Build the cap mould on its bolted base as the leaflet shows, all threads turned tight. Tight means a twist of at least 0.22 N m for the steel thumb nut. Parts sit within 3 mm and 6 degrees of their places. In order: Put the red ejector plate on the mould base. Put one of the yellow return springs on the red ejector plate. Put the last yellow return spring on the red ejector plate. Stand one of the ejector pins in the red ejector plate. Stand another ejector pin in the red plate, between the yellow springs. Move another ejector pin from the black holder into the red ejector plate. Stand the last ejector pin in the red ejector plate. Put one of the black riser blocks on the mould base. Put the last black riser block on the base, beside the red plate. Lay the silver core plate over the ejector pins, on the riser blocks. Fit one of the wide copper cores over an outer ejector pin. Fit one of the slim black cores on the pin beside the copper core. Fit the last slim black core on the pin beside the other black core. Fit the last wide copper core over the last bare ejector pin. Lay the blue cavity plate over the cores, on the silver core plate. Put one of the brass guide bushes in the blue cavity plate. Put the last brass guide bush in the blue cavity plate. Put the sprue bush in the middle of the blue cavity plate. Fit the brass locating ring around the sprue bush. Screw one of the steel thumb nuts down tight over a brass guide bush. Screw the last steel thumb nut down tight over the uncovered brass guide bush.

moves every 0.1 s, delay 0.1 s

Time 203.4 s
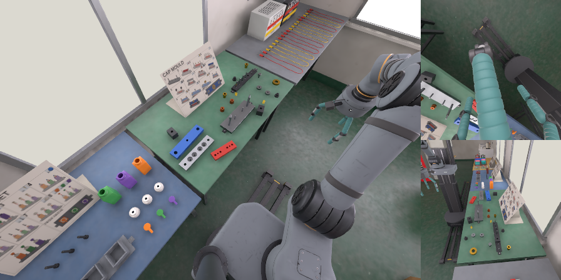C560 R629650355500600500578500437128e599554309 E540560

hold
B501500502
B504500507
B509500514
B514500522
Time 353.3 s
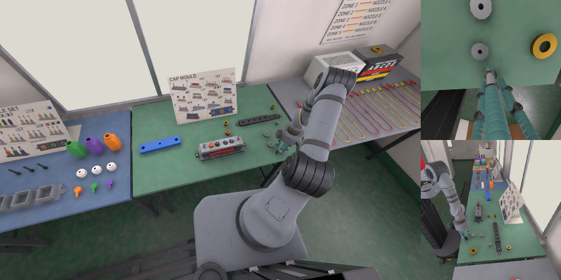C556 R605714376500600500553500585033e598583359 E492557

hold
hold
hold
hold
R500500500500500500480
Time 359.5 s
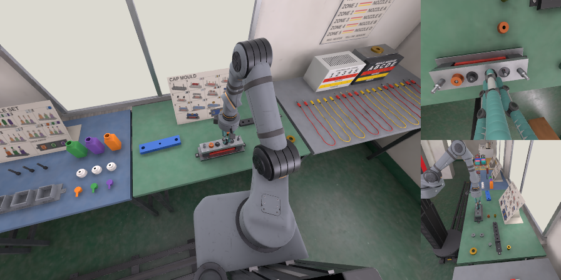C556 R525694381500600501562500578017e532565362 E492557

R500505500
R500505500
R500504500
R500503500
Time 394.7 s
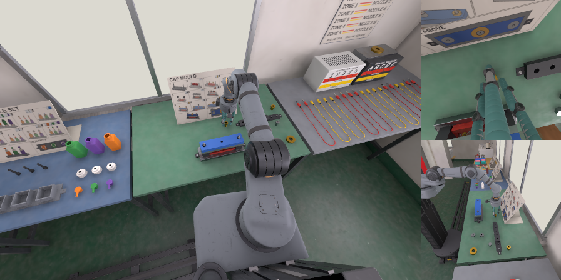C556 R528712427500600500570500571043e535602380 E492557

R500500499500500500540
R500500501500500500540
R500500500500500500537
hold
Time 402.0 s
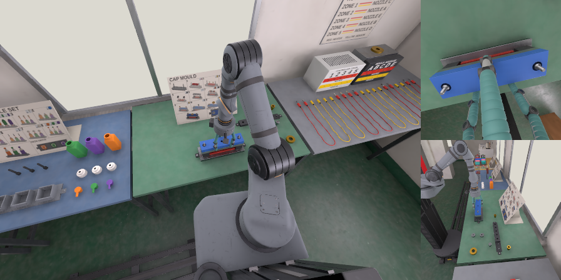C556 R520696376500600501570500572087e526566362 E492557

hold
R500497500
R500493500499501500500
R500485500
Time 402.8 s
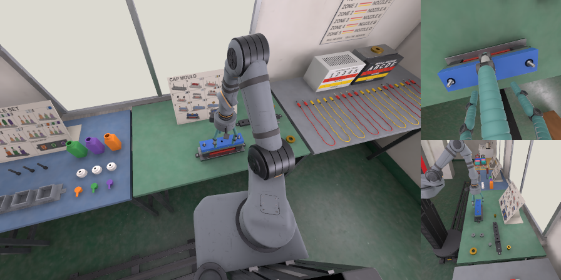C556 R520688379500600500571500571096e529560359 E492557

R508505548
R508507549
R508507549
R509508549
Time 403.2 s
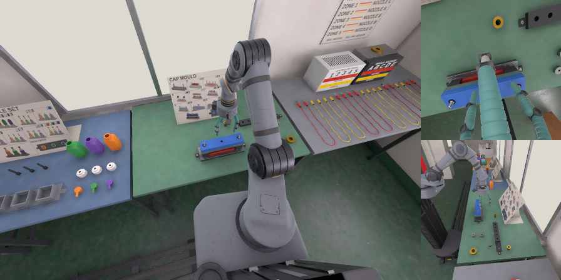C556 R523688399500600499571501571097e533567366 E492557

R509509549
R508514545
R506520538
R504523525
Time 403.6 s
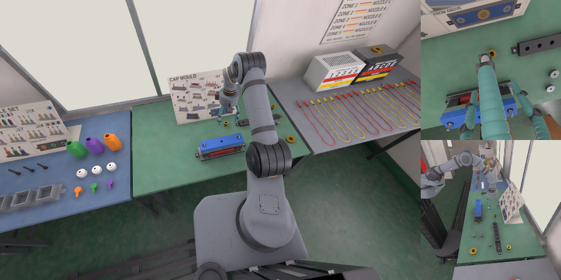C556 R527693419500600498571501571096e535582375 E492557

R502522513
R500517506
R500512503
R500507502
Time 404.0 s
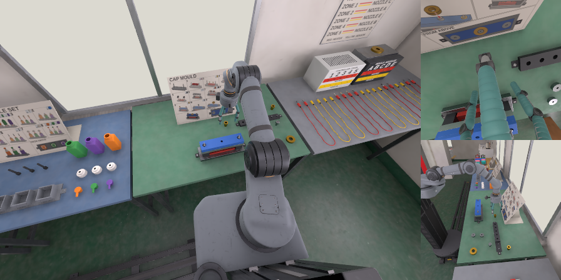C556 R528702426500600499571501571097e535595379 E492557

hold
hold
hold
R500505500500500500460
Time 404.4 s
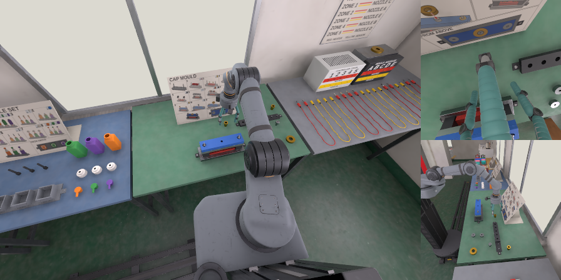C556 R528704427500600499571500571096e535596379 E492557

R500510500500500500460
R500513501500500500460
R500513501500500500460
R500511500501499500460
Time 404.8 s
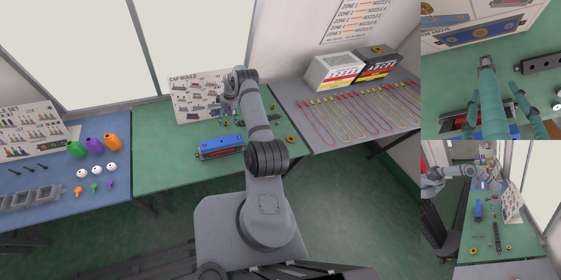C556 R528707427500600499571500571083e535599380 E492557

R499509499501499500467
hold
R500501501
hold
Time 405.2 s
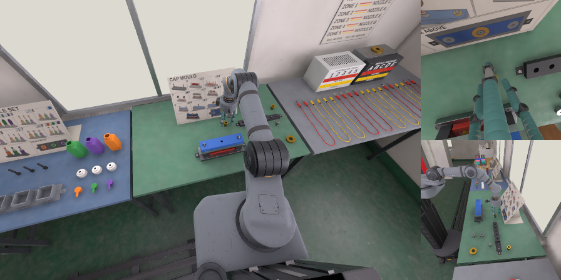C556 R528711427500600500570500571048e535602380 E492557

hold
R500500499500500500480
hold
R500500500
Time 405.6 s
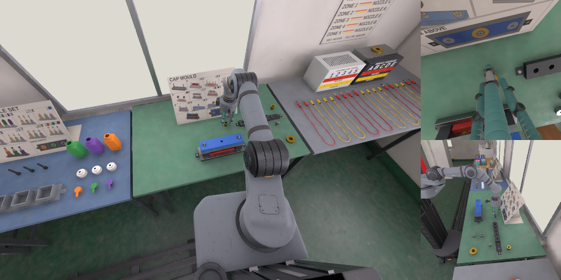C556 R528711427500600500570500571038e535602380 E492557

hold
hold
hold
R500500500500500500494
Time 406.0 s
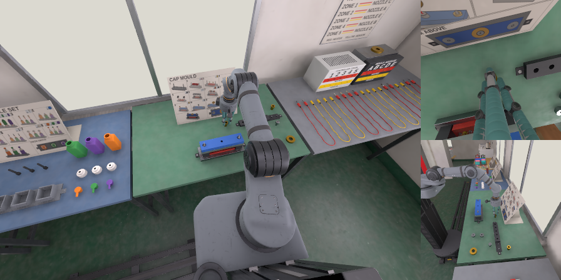C556 R528711427500600500570500571026e535602380 E492557

hold
R500498500
R500494500
R499489499
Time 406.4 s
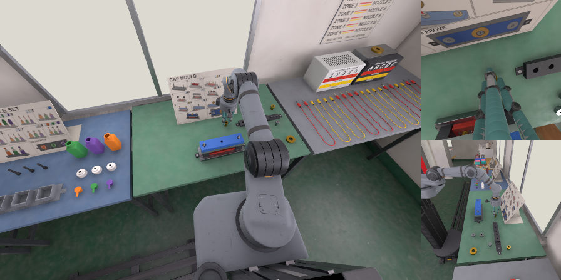C556 R528710427500600500570500571025e535602380 E492557

R497479495
R493470488
R486468477
R479472465
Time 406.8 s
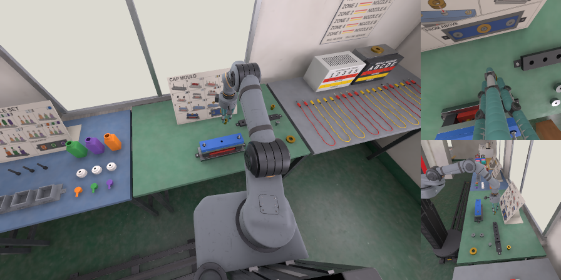C556 R526700423500600501570499571025e534592378 E492557

R475476459
R473478458
R473480457
R474480457
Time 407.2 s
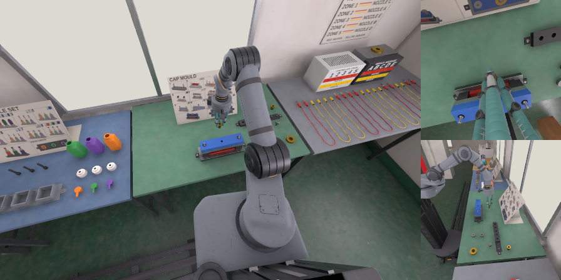C556 R515690406500600501570499571025e528573369 E492557

R474480458
R473480458
R473480458499500499500
R474481460
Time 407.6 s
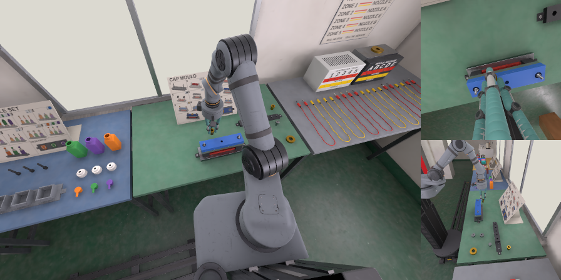C556 R504681387500600501570499571025e520560357 E492557

R478486465
R483492473
R490501484
R495507493
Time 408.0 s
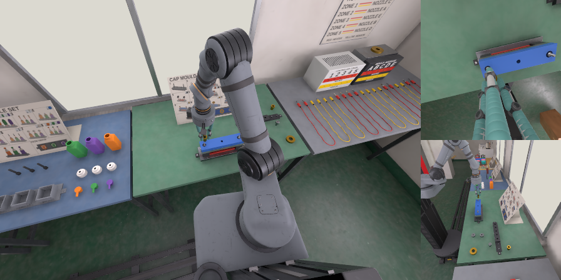C556 R495676373501600501570499571025e514553347 E492557

R498506498
hold
hold
hold
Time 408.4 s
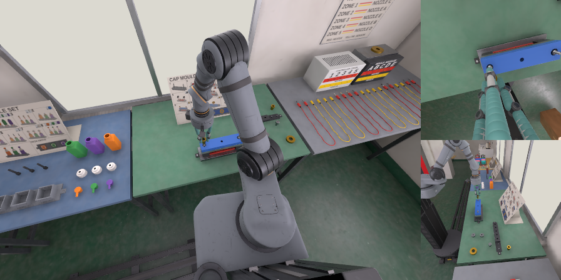C556 R495678372500600500570499571025e513554347 E492557

hold
R500502501
R501504502
R501505502
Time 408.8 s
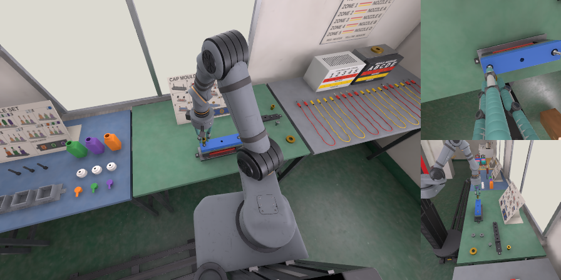C556 R495678372501600500570499571025e512554347 E492557

R500505501
R500506500
R500506500
R500505500
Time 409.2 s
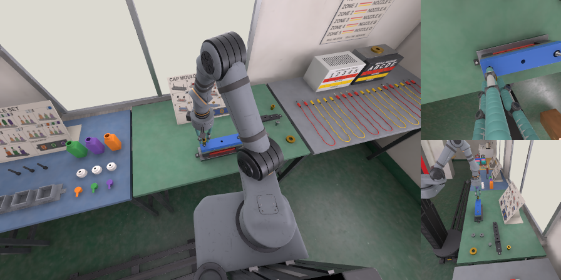C556 R495681372501600500570499571025e512555349 E492557

R500505500
R500505500
R500505500
R500505500
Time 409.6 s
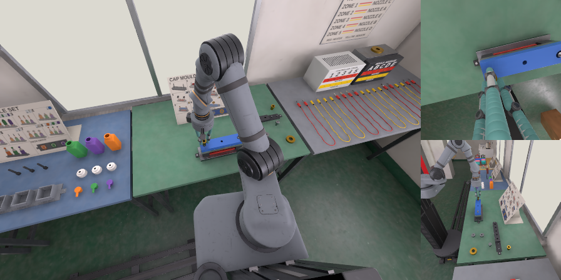C556 R495683372500600500570499571025e511557350 E492557

R500506500
R500506500
R500505500
R500505500
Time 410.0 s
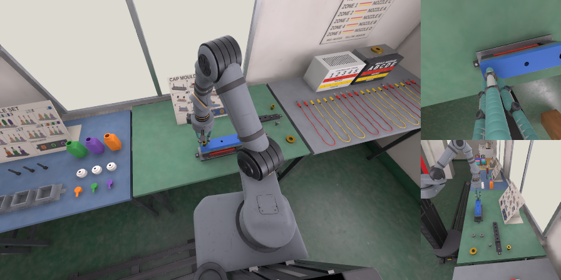C556 R495686372501600500570499571025e510559351 E492557

R500505500
R500505500
R500506500
R500506500
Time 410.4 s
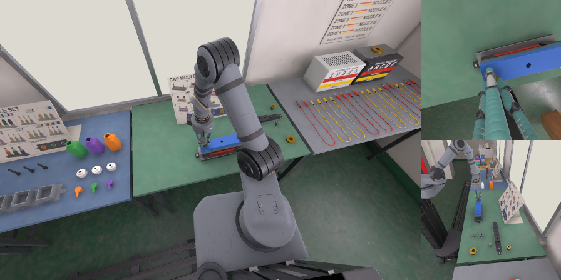C556 R495688372500600500570499571025e509560353 E492557

R500505500
R500505500
R500505500
R500504500
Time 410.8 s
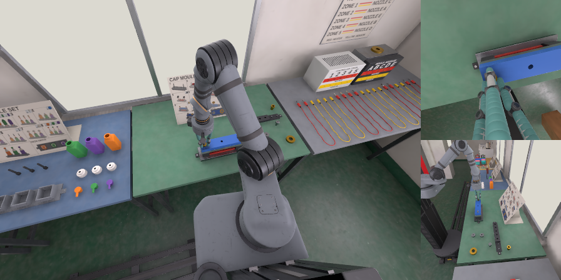C556 R495691372500600500570499571025e508562354 E492557

R500503500
hold
R500502500
R500502500500500500500
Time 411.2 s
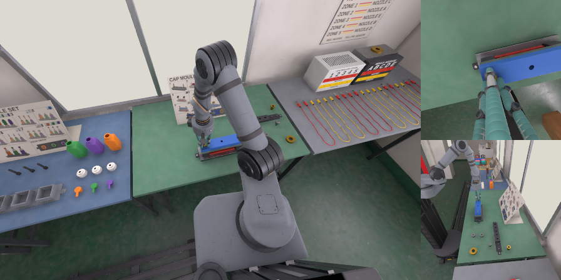C556 R495692373500600500570500571025e508563355 E492557

hold
hold
R500500500
hold
hold
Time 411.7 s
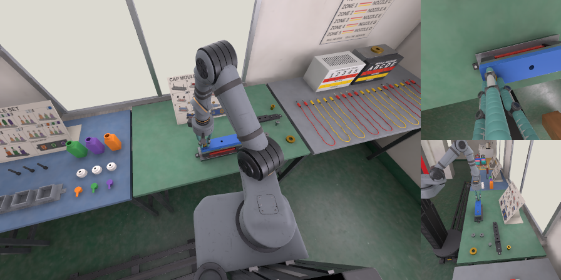C556 R495692372500600500570500571025e508563355 E492557

hold
R500500500500500500510
R500501500
hold
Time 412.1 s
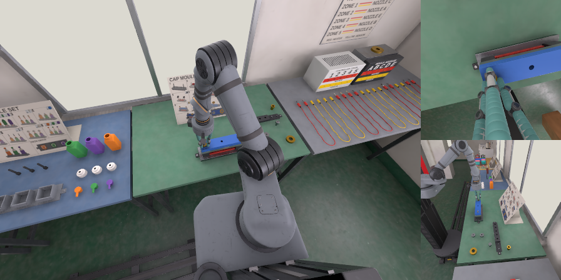C556 R495692372500600501570500571027e508563354 E492557

R500501500
hold
R500498500
R500494500
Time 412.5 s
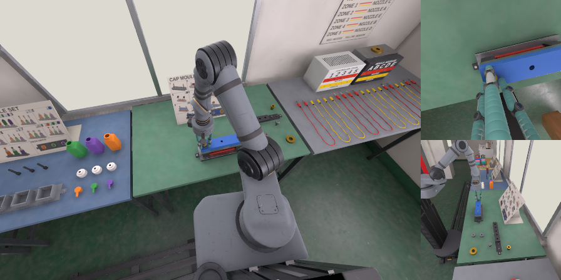C556 R495692372500600500570500571036e508563355 E492557

R500488500
R500483500
R500479500
R500476500
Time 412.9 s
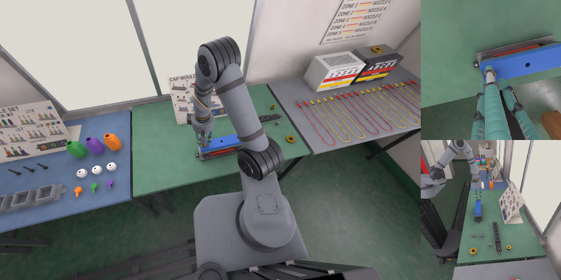C556 R495686372500600501570499571036e509560352 E492557

R500479500
R500487500
R500494500
hold
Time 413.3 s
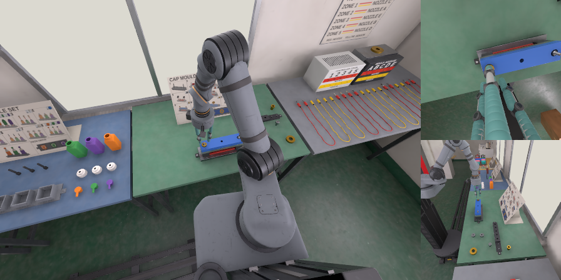C556 R495678372500600501570499571036e513554348 E492557

hold
hold
B500503500
B498514500
B496528500
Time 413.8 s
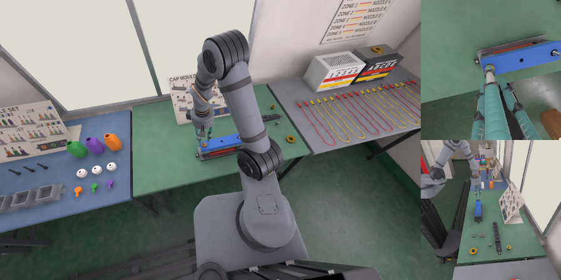C556 R495678372500600500570500571036e512554347 E492557

B496539500
B496540500
B496531500
B498514500
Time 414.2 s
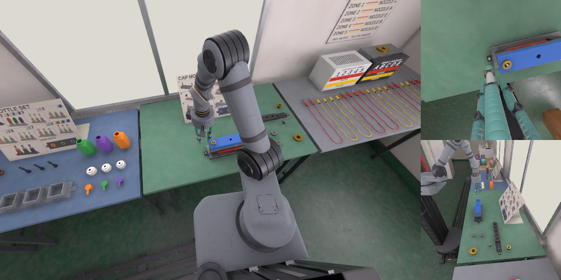C556 R495678372500600501570499571036e514554347 E492557

hold
hold
hold
hold
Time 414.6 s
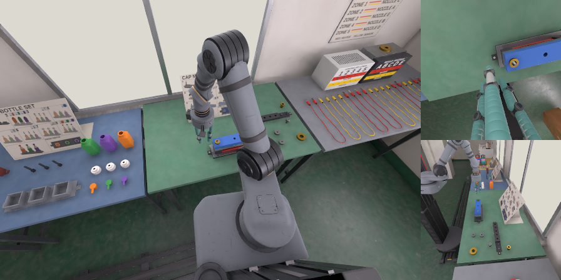C556 R495678372500600500570500571036e512554347 E492557

hold
hold
hold
B499503500
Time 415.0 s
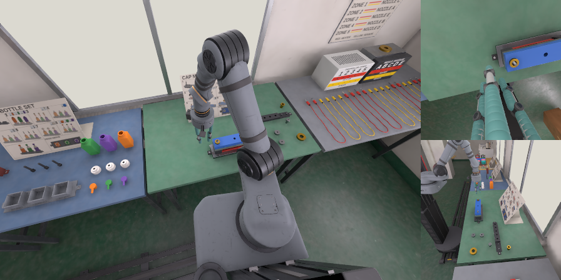C556 R495678372500600501570499571036e513554347 E492557

B498515500
B497531501
B495541501
B495540501
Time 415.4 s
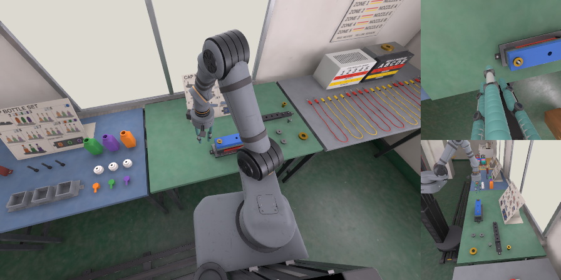C556 R494678372499600500570500571036e511554347 E492557

B496529501
B498513501
hold
hold
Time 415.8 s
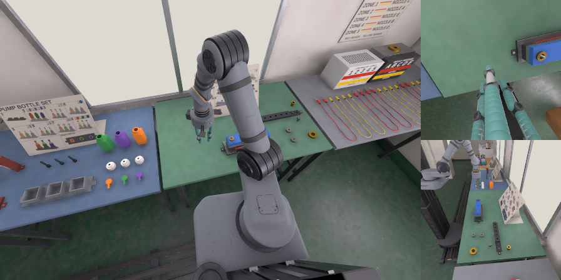C556 R496678373501600501570499571036e514554348 E492557

hold
hold
hold
hold
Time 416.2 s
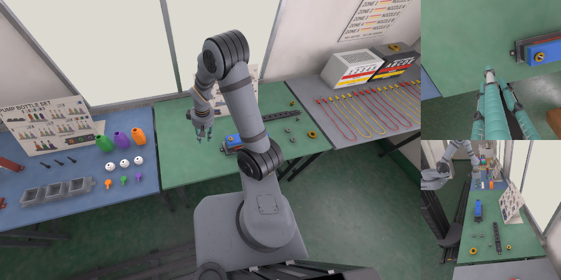C556 R495678372500600501570499571036e513554347 E492557

hold
B500504500
B498516500
B496532500
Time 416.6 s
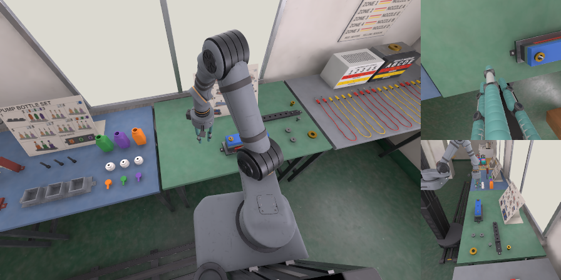C556 R495678372500600500570500571036e512554347 E492557

B495541500
B495540500
B497529500
B499513500
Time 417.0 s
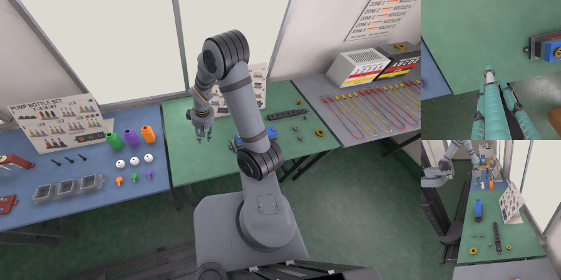C556 R496678372500600501570499571036e514554348 E492557

hold
hold
hold
hold
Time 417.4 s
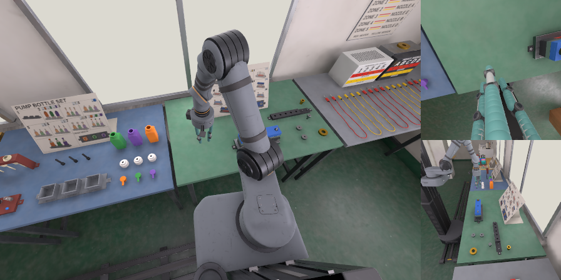C556 R495678372500600500570500571036e512554347 E492557

hold
hold
hold
B500497498
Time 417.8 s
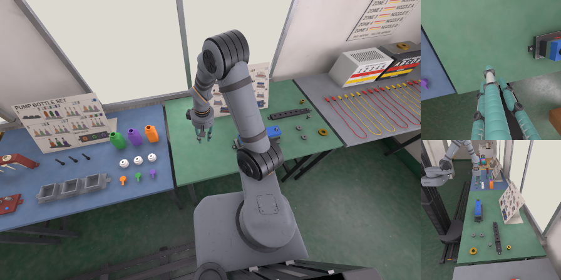C556 R495678372500600500570499571036e513554347 E492557

B501488492
B503475484
B505462476
B507452469
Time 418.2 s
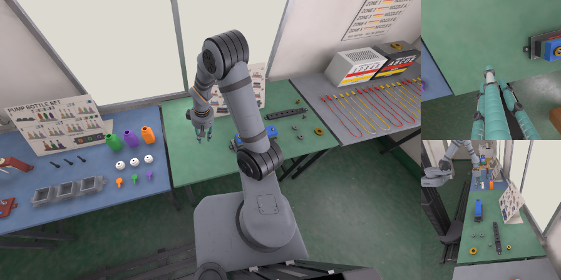C556 R496678373501600501570499571036e514554348 E492557

B509445464
B511440462
B513440461
B515443462
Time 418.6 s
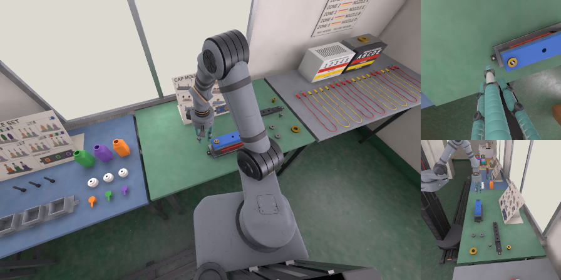C556 R495678372500600501570499571036e513554347 E492557

B515448465
B513456470
B512466477
B509478485
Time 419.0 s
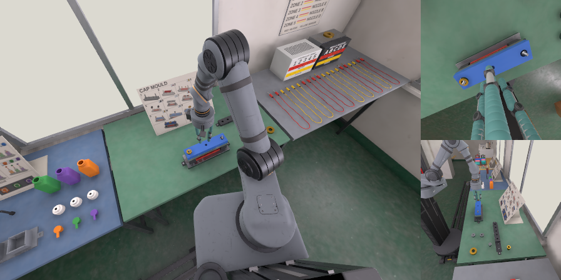C556 R495678372500600500570500571036e512554347 E492557

B503491493
hold
hold
hold
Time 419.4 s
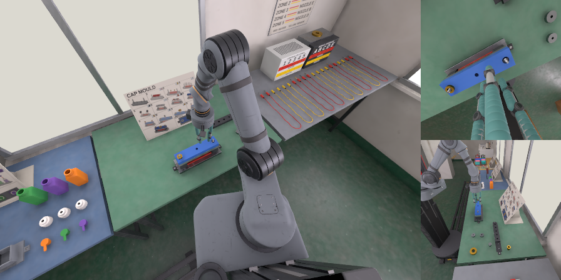C556 R495678372500600500570500571036e513554347 E492557

hold
hold
hold
hold
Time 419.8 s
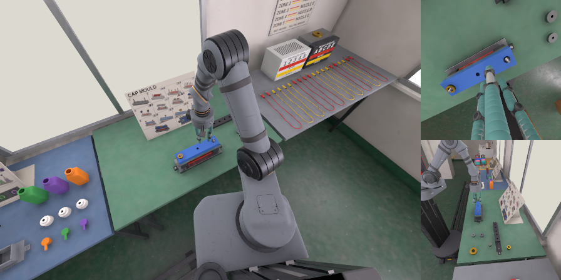C556 R495678372500600500570500571036e513554347 E492557

hold
hold
R503499505500500500515
R507498511500502500500
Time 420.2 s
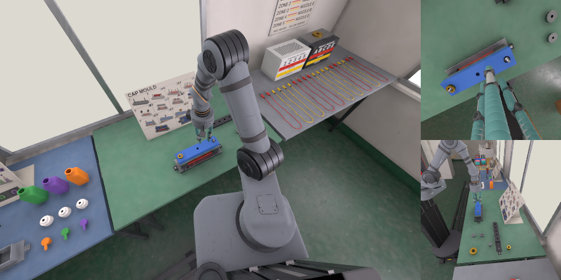C556 R495678372500600500570500571036e513554347 E492557

R512497520499506501500
R516497526498510502500
R517497526498514503500
R515497524498516503500
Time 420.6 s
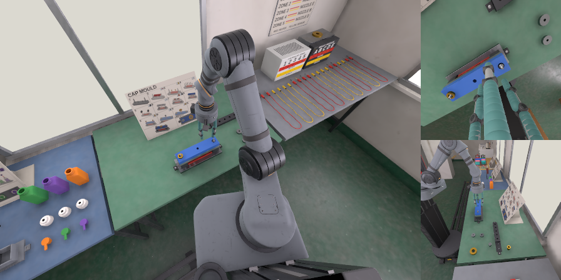C556 R500677380499600499576502565051e518555351 E492557

R512497522498517504500
R512497521498517504500
R512497521499517504500
R512497521499517504500
